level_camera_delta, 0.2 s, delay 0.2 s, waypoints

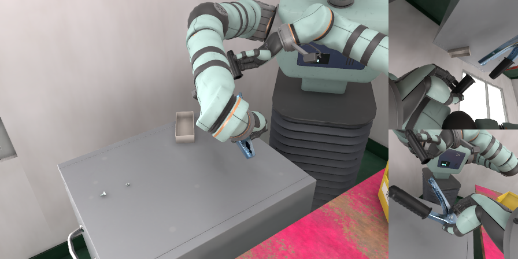R 81 447 614, -18 86 47, 91 -3 41, 27, tips 12 21 104, 17 62 105, 4 60 105. L 79 336 762, -94 -4 -35, 26 -75 -61, 21, tips 12 -22 105, 18 -55 105, 3 -54 106. Camera 570, -3 57 82, 100 5 0

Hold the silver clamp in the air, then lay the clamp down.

R500500500500500500486t504530488i500481495m500489496 L499507496494509502498t500499500i500500500m500502499
